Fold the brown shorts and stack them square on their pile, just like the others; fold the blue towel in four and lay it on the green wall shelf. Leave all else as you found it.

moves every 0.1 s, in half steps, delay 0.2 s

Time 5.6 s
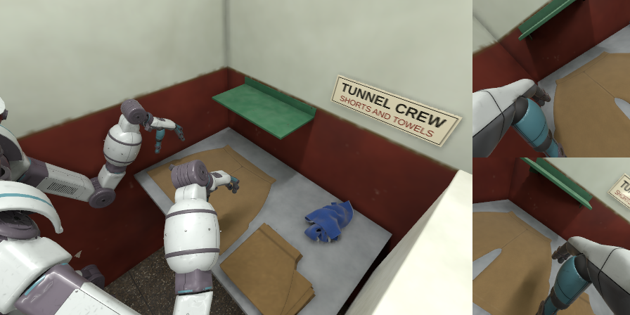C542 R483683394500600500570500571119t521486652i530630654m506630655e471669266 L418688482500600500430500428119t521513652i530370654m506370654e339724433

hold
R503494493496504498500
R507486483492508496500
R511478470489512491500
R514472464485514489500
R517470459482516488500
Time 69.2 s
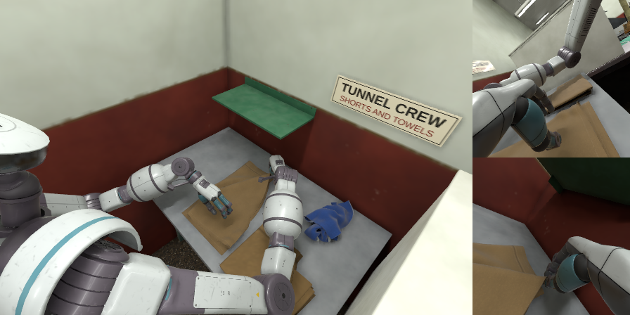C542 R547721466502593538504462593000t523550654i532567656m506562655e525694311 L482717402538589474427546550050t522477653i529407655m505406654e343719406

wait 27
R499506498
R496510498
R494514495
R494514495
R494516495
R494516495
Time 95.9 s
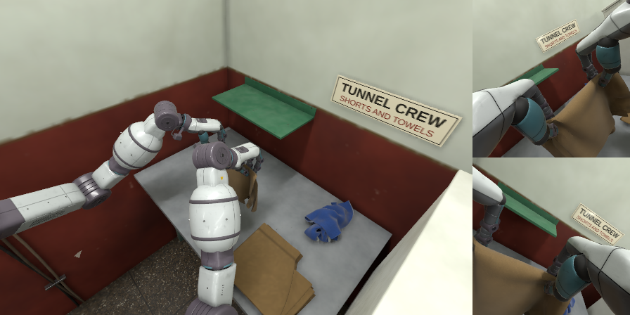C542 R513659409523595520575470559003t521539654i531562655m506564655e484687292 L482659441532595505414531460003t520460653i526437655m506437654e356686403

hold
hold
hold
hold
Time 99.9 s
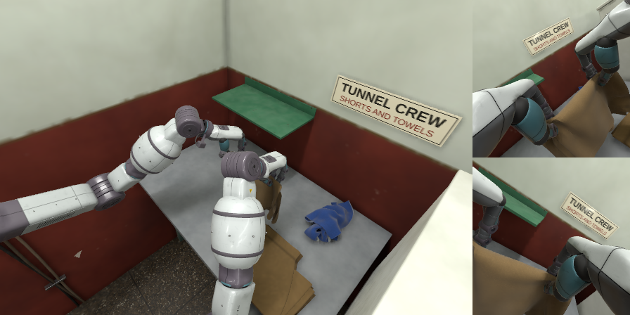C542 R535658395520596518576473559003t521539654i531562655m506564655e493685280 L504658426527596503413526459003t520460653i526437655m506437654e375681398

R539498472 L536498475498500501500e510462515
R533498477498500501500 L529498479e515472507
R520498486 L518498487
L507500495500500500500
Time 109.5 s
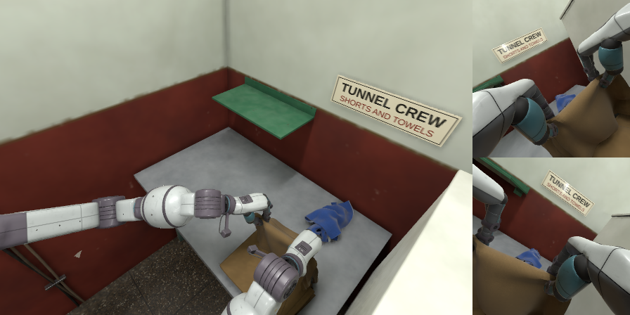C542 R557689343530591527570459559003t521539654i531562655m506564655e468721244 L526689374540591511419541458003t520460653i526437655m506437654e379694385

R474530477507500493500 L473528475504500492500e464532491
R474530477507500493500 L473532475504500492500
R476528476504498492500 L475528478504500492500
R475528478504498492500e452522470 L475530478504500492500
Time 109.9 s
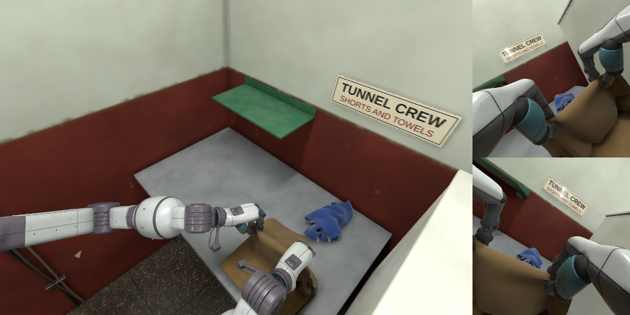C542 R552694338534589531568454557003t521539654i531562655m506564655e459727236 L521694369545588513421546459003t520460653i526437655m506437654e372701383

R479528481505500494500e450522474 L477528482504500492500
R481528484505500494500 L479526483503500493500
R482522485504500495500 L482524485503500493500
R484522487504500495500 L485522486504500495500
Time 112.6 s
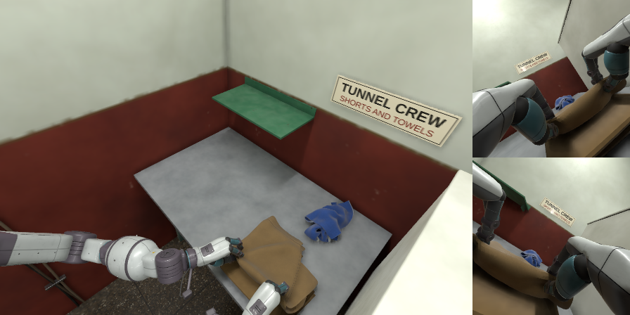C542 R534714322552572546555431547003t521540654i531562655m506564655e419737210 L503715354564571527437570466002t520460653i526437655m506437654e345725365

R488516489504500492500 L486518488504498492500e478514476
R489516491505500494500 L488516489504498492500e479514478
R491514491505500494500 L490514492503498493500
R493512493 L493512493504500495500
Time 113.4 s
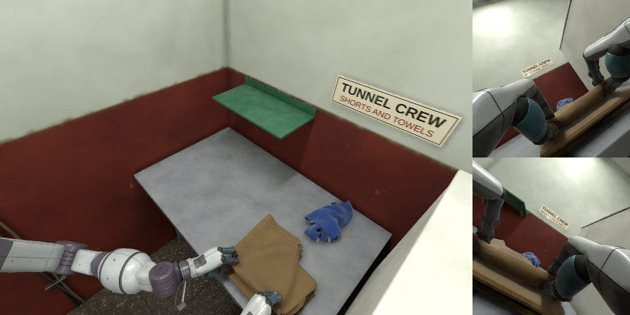C542 R530720318557565550549424542003t521540654i531562655m506564655e408737204 L499720350570564532444577469002t521460653i526437655m506437654e337730357

L499500498
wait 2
R499500498 L498502497
R497500495 L497502495499500498500
R493500490502502499500 L494502492500502497500
R492502489 L493502490
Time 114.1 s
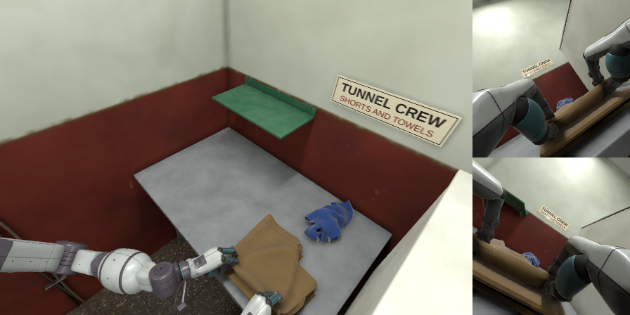C542 R530720318558564551549423542003t521540654i531562655m506564655e408737203 L499720350570564532444577469002t521460653i526437655m506437654e337730357

R489502488500502497500 L490502490
R491500487500502497500 L492502489500502497500
R491500487 L492502489
R492502489502502499500 L493502490
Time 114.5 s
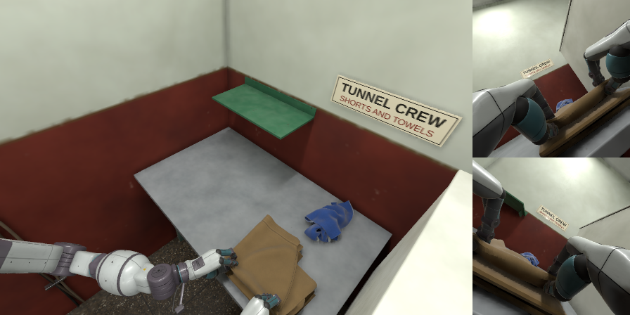C542 R529720317558564550549423541003t521540654i531562655m506564655e405737203 L498720348571563531444577470002t521460653i526437655m506437654e335731356

R493502490503502498500 L494502492502502499500m500508496
R494502492 L495502493
L497502495
Lt504473491
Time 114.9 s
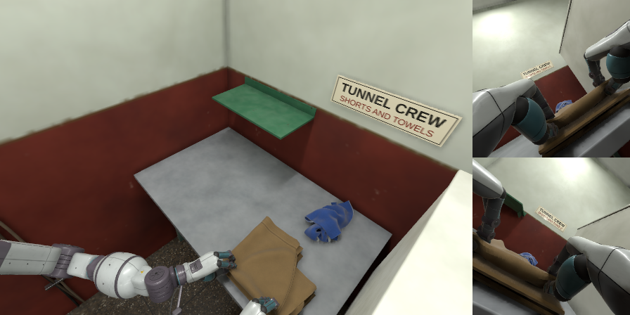C542 R527720314560562550548422539003t521540654i531562655m506564655e401737202 L496720346572562531445579471002t521460653i526437655m506437654e333732354

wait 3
L500502500
hold
Rm500490495
R499500498t502521493i499491496m500497497 Lt503482494i503513495m501501498
Rt501503498i499510500m500512500 L499502498t502499499i503494500m501488500
R499498498t500488500i499520501m500518500 Lt501514500i502477500m501481500
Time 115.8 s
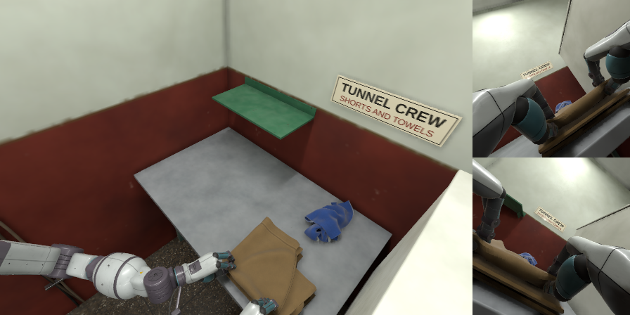C542 R527720313560562551548421539003t521540654i531562655m506564655e400737201 L496720345573561531445579472002t520459653i525436655m505437654e333732354

R499498498t500485500i499521499m500524500 L499500498t500518501i502477500m500476501
R498498497t500483500i499523498m500518499 L497498500t500520501i502480499m500481500
Rt500493500i500513499m500509499 L497502500t500518501m500491500
R499500498i500506500 L499504498t499518501m500498500
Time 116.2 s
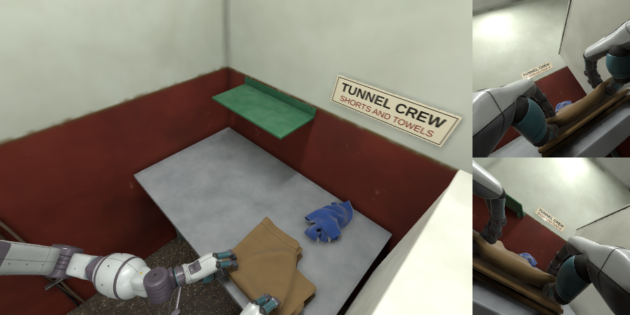C542 R526720313560562551548421539027t521532653i530578655m506581655e400736201 L496720345573561531445579472023t522462652i528419655m506419654e333732354

R499500498 L499506498t499518501i500499500
L498506497t499518501
R499500498 L496506498t499518502i500501500
R497500500 Lt499518502
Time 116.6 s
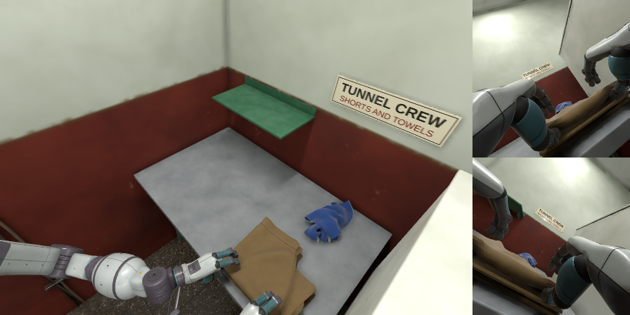C542 R526720313560562551548421539044t521526653i529591654m506591654e399736200 L495719345573561531446579472039t522469651i530409654m506410654e333732354

R497498500t501500500 L497506500t499518502e498498504
R491498494t500501500 L491506494e494500502
R485496486 L484506487t499517502e485504496
R479496481t500501500 L477506482e481506491
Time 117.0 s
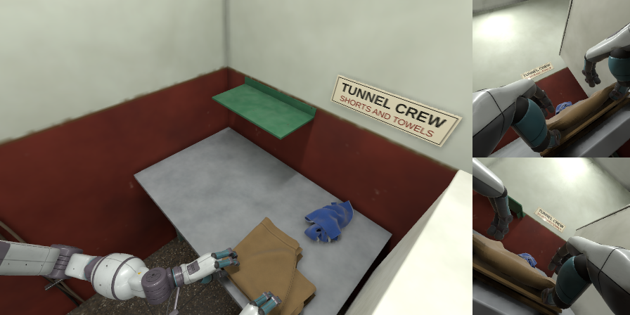C542 R525720312560562551548421539045t521525653i529590654m506591654e399736200 L495719344573561531446579471042t522473652i530410654m506410654e332732354

R477494482 L477502482t499510501e481504491
R477496482 L477494482t500491500e483502493
R477496482 L477494482t500487499e483504493
R477496482 L477496482t500488499e483504493
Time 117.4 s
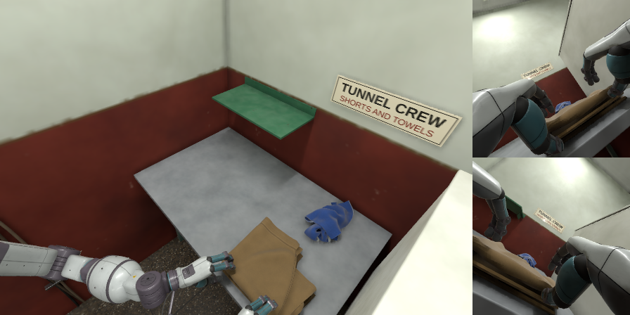C542 R521719309560562551548421539044t521526653i529590654m506591654e395735197 L491719341573562531445579471058t521488654i530410654m506410654e329733353

R477496482 L479496481t500493499e485504493
R482492485500500503500 L484490487498500501500
R489488491496500505500 L490486492498500504500
R494480495495502506500 L492480496497502507500
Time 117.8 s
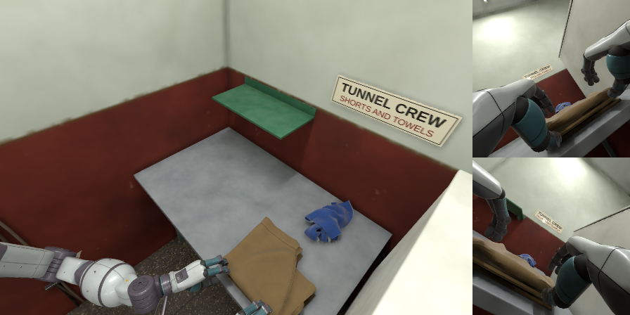C542 R517718305561562551548421539044t521526653i529590654m506591654e390733193 L486718337573562531445579471045t521476653i530410654m506410654e326733352

R495476496495502506500 L492478496496502508500
R494472499494502509500e516504506 L490472500495504511500
R496470501492502510500e532502497 L490468502495504511500
R499468506492502510500e547500494 L492466510494504512500
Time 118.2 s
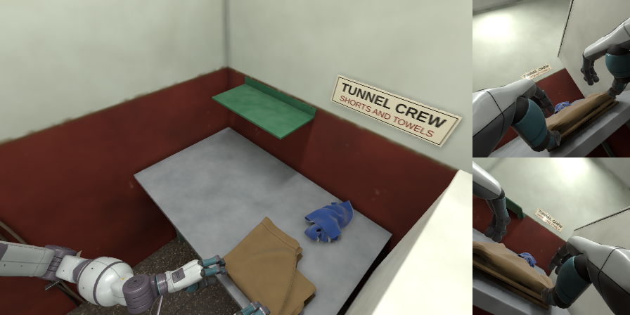C542 R515714303558565548551424541044t521526653i529590654m506591654e390733193 L484715336570565529442576470044t521474653i530410654m506410654e326733353

R502464510492502510500e552504505 L495466513494502512500
R506462515492504510500e553510524 L495462521494502512500
R508462519492504510500e555512537 L494462523494504512500
R510462525492502510500e561514545 L496460529495504511500
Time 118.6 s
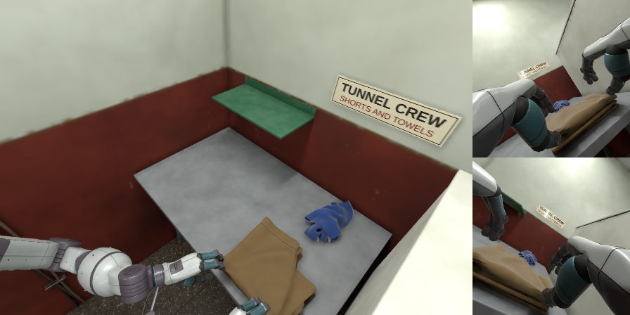C542 R514708304554572544557430543044t521526653i529590654m506590654e398734193 L482708337566571524436570469043t521474653i530410654m506410654e330729360

R512462528491502509500 L496462532495504511500
R515466528491502509500 L498466536495502511500
R517466527494502509500 L501466536495502511500
R517470527496502508500 L501470533496502508500
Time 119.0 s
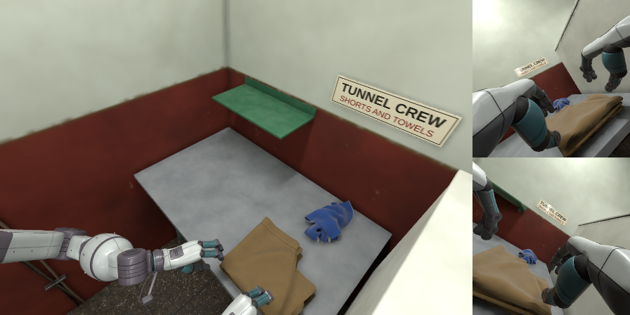C542 R516700309550578539563437546044t521526653i529590654m506590654e410736202 L480701342560577520430563468043t521474653i530410654m506410654e334724370

R513476525496502505500 L499474530497502507500e512472538
R507486517 L499484520498502504500
R502492506498500501500
hold
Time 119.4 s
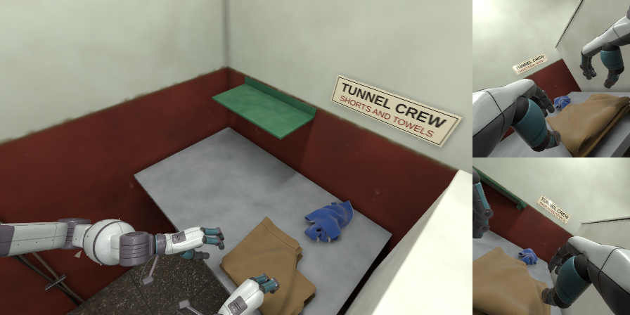C542 R519694314546581535566442547044t521526653i529590654m506590654e422737212 L480695349556581517425558468043t521474653i530410654m506410654e337718377

hold
R513496508498500501500t500498500i500502500m500501500
R528492519t500495500i500505500m500505500
R538490527498498504500t500494500i500506500m500506500
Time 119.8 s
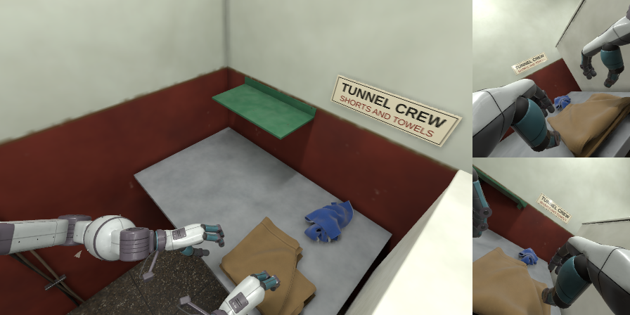C542 R519693315546582535567443547044t521526653i529590654m506590654e424737213 L480694350555582516425558468043t521474653i530410654m506410654e337717379

R542490529498498504500
R546488531497498502500
R550488536495498503500
R554488538496498505500
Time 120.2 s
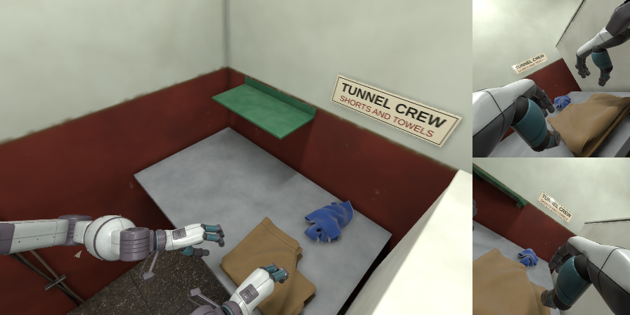C542 R526691320544583534568445549054t521521653i530596654m506596654e434736219 L480694350555582516425558468043t521474653i530410654m506410654e337717379

R558490540496500505500
R560494544498498504500
R564494546498498504500
R565498544496498505500
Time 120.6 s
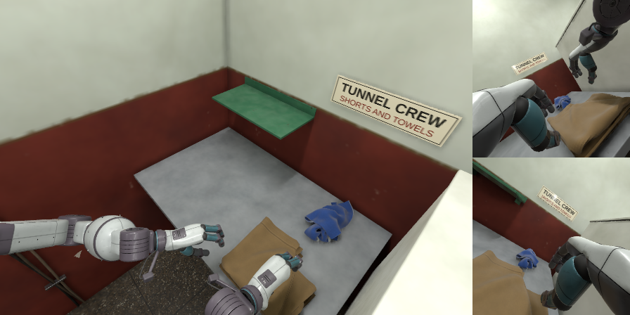C542 R537689327541586531569449551056t521520653i530596654m506596654e447732228 L480694350555582516425558468043t521474653i530410654m506410654e337717379

R567500546496498505500
R568502548495498503500
R571504548495498503500
R571508548496498505500
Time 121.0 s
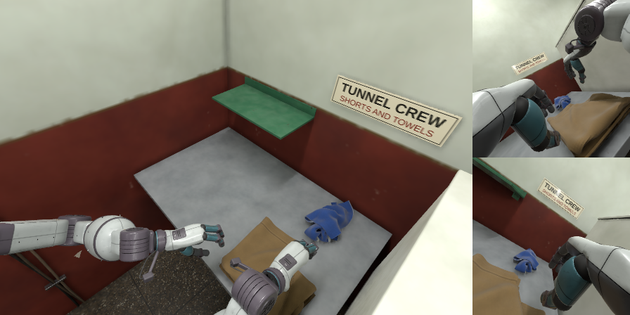C542 R551689337537588529570453554056t521520653i530596654m506596654e459727237 L480694350555582516425558468043t521474653i530410654m506410654e337717379

R568512548498498504500
R568514548498498504500
R568518548497498502500
R567518546497498502500
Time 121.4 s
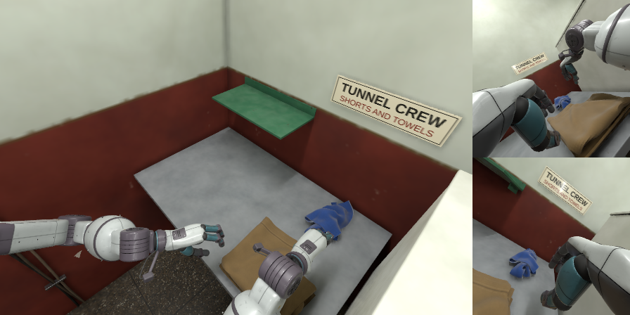C542 R565690347533591527571458557056t521520653i530596654m506596654e470719246 L480694350555582516425558468043t521474653i530410654m506410654e337717379

R563520544497498502500
R559520542498500504500
R555522540498500504500
R551522538497498502500
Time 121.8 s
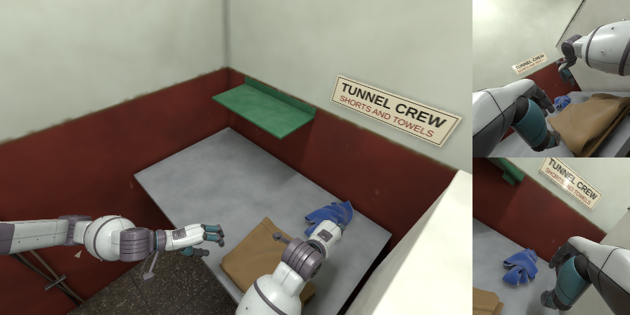C542 R579694357530592524571462559056t521520653i530596654m506597654e478712255 L480694350555582516425558468043t521474653i530410654m506410654e337717379

R547522536498498501500
R542520529498498501500
R534518525
R520510515500500500500
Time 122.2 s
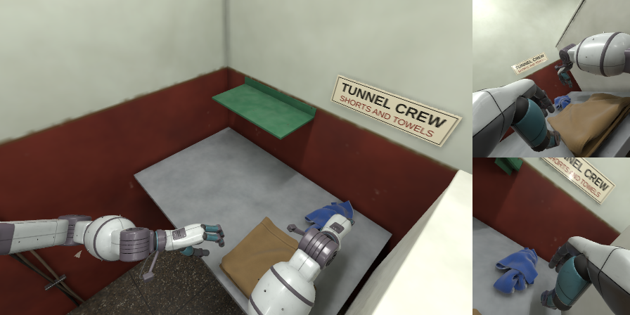C542 R589698363527594522572465561056t521520653i530596654m506597654e484705263 L480694350555582516425558468043t521474653i530410654m506410654e337717379

hold
R500500500
hold
R501502502t500499500i500501500
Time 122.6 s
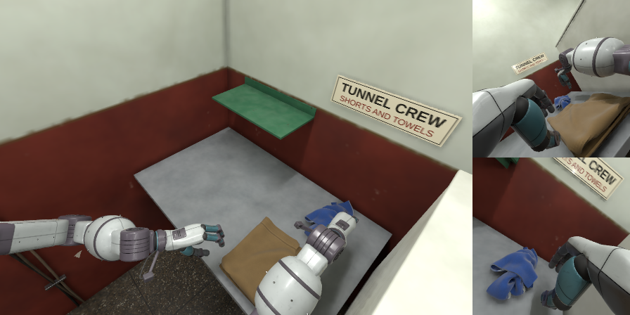C542 R595701368526594522572466561056t521520653i530596654m506597654e486701266 L480694350555582516425558468043t521474653i530410654m506410654e337717379

R506504513498500501500t500498500i500502500m500502500
R513504522498502504500
R518506529496502505500m500501500
R517512532496502505500
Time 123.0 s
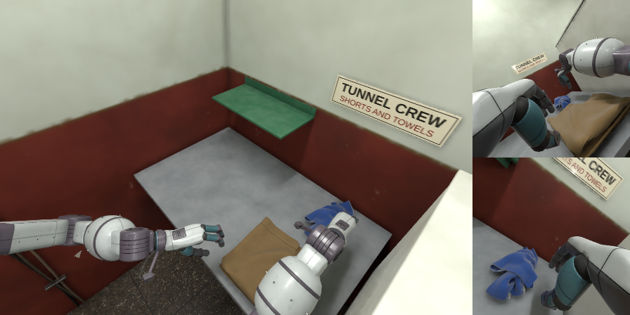C542 R595701368526594522572467561057t521519653i530597654m506597654e486701267 L480694350555582516425558468043t521474653i530410654m506410654e337717379

R519514533496502505500
R520518535496502505500
R519522533495502506500
R517528532495502506500
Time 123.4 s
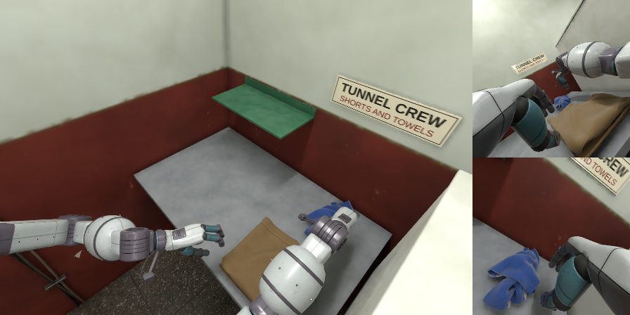C542 R599703375522596519574471561059t521518653i530598654m506598654e488694274 L480694350555582516425558468043t521474653i530410654m506410654e337717379

R517532527493502505500
R513536522493502505500
R511540519495502506500
R509540516496502505500
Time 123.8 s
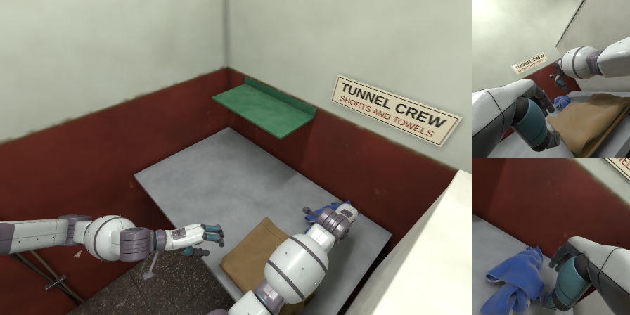C542 R602709381518597514576477561059t521518653i530598654m506598654e491687282 L480694350555582516425558468043t521474653i530410654m506410654e337717379

R506540513496502505500
R504540509496502505500
R502536506497502502500
R502530503497502502500
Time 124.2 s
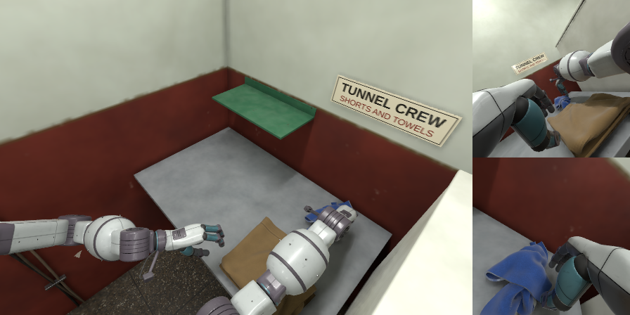C542 R604718384513599511577483561059t521518653i530598654m506598654e492681288 L480694350555582516425558468043t521474653i530410654m506410654e337717379

R500520500
hold
hold
R500500500
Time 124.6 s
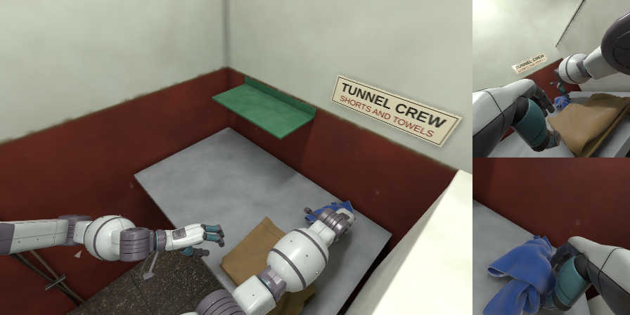C542 R604724385511599508579486560059t521518653i530598654m506598654e492678290 L480694350555582516425558468043t521474653i530410654m506410654e337717379

hold
Rt500502500i500498500m500499500
R501502502t500506500i500495500m500495500
R501504502
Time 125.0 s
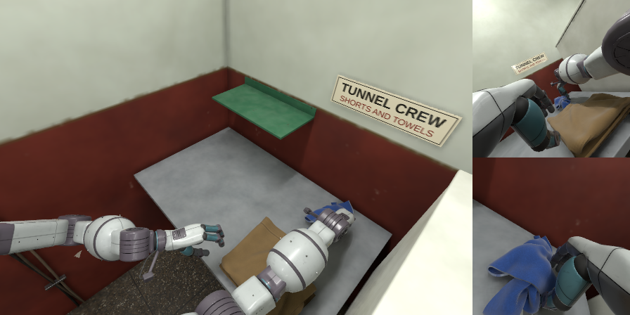C542 R604724385511599508579486560059t521518653i530598654m506598654e492679290 L480694350555582516425558468043t521474653i530410654m506410654e337717379

R500504503i500495500m500495500
R500504503t500504500i500495500m500495500
R500504503t500504500
R501504502t500504500i500496500m500496500
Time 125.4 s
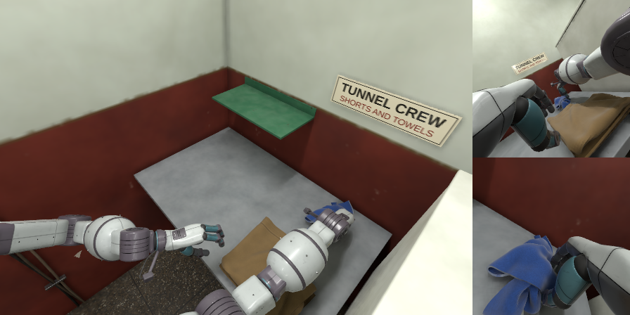C542 R604725386511599508579486560049t521523653i530593654m506593654e492678290 L480694350555582516425558468043t521474653i530410654m506410654e337717379

Rt500504500i500496500m500496500
Rt500504500i500496500m500496500
Rt500505500i500496500m500496500
Rt500505500i500496500m500496500
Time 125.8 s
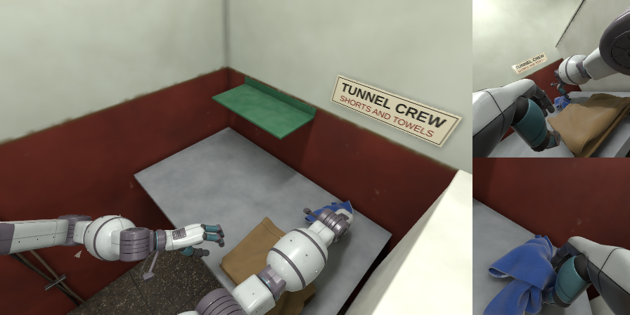C542 R604725386511599508579486560040t521528653i529588654m506588654e492678291 L480694350555582516425558468043t521474653i530410654m506410654e337717379

Rt500505500i500496500m500496500
Rt500505500i500495500m500496500
Rt500505500i500495500m500496500
Rt500505500i500495500m500496500
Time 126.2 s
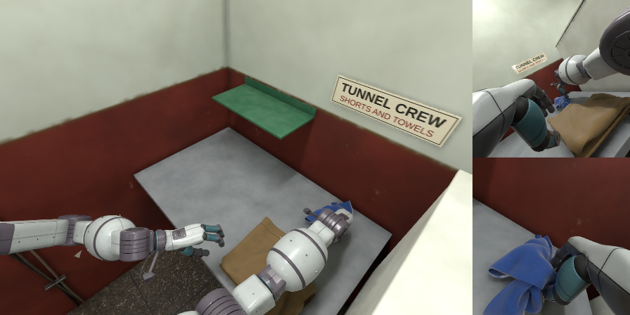C542 R604725386511599508579486560029t521533654i529583654m506583654e492678291 L480694350555582516425558468043t521474653i530410654m506410654e337717379

Rt500505500i500495500m500496500
Rt500505500i500495500m500496500
Rt500506500i500495500m500496500
Rt500506500i500495500m500495500
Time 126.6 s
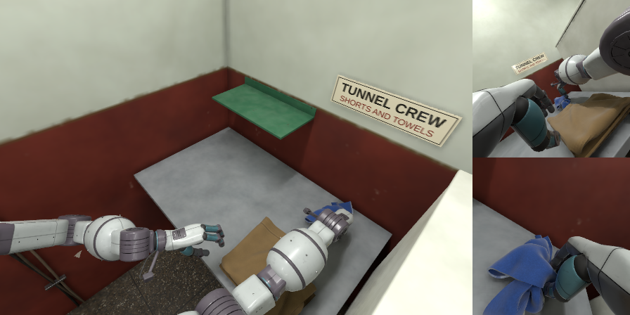C542 R604725386511599508579486560019t522538654i529577655m506578654e492678291 L480694350555582516425558468043t521474653i530410654m506410654e337717379

Rt500506499i500494500m500495500
Rt500506499i500494499m500495500
Rt500506499i500493499m500495500
Ri500493500m500495500
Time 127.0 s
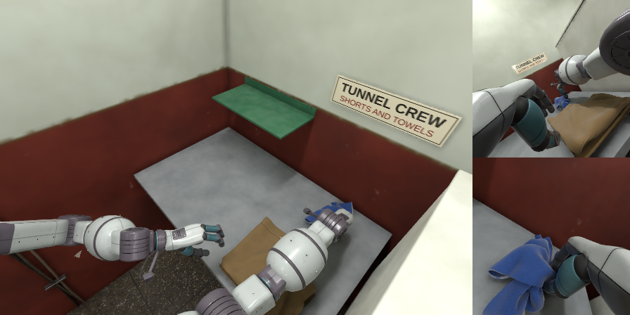C542 R604725386511599508579486560008t522544654i529572655m506573654e492678291 L480694350555582516425558468043t521474653i530410654m506410654e337717379

Rt500501500i500497500m500495500
Rt500501499i500499499m500494500
Rm500494499
Rm500494499
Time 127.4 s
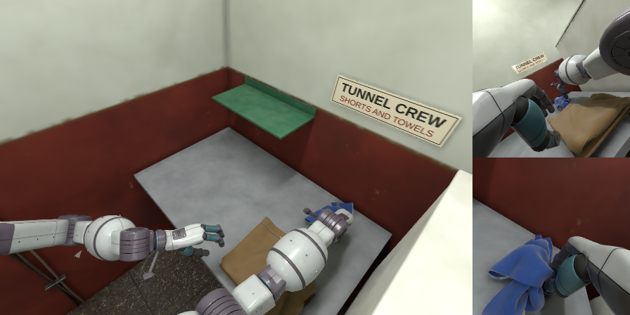C542 R604725386511599508579486560004t521544654i530569656m506568655e492678291 L480694350555582516425558468043t521474653i530410654m506410654e337717379

Rt501513497i500489497m500497498
Rt502523493i500483495m501495497
Rt503530489i499479492m501493495
hold
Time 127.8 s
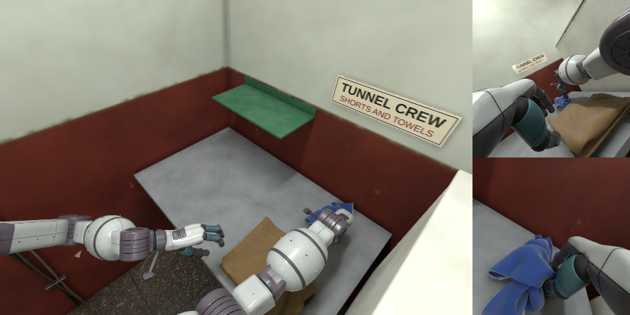C542 R604725386511599508579486560003t521543654i530570655m506563655e492678291 L480694350555582516425558468043t521474653i530410654m506410654e337717379

Rt503529489
hold
R498496501i500480492
R497482500502500499500
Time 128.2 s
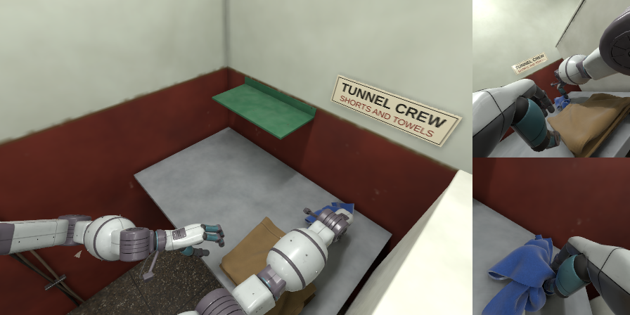C542 R604725386511599508579486560001t521545654i529568655m506565655e492678291 L480694350555582516425558468043t521474653i530410654m506410654e337717379

R496468501503500498500
R494456499502498496500
R492452499502498496500
R490448500504498495500
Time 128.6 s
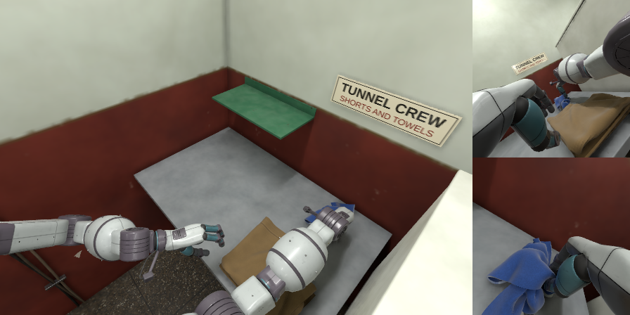C542 R604721386512599510578484560001t521545654i528567655m506565654e491679290 L480694350555582516425558468043t521474653i530410654m506410654e337717379

R487446502505498494500
R485442503504498495500
R482442503505498497500
R481440504505498497500
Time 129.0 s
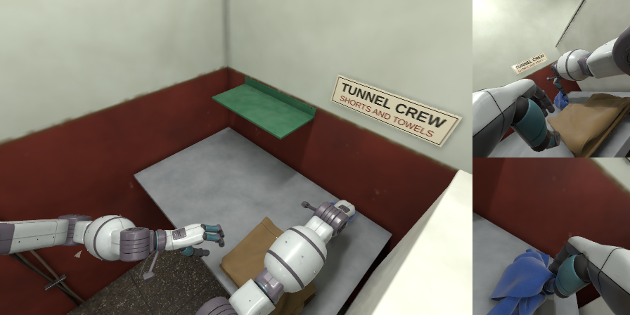C542 R602711386516598512577480561001t521545654i528567655m506565654e491683287 L480694350555582516425558468043t521474653i530410654m506410654e337717379

R478444503504496495500
R478446503504496495500
R477452502504498495500
R478456503504498495500
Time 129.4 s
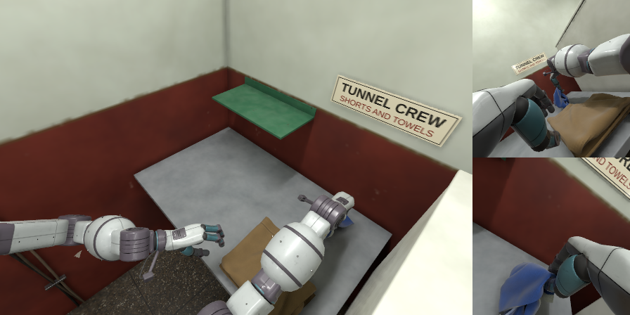C542 R598698387520597516574475562001t521545654i528568655m506565654e490685286 L480694350555582516425558468043t521474653i530410654m506410654e337717379

R478460503505498497500
R481464504503498498500
R485474503
R492486503502500499500
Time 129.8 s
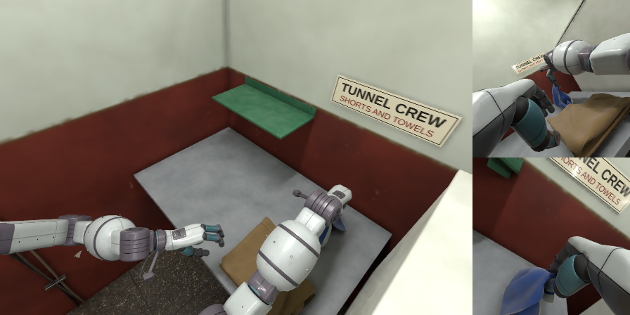C542 R593689388523595519573470562001t521545654i528568656m506565654e489687284 L480694350555582516425558468043t521474653i530410654m506410654e337717379

hold
hold
hold
hold
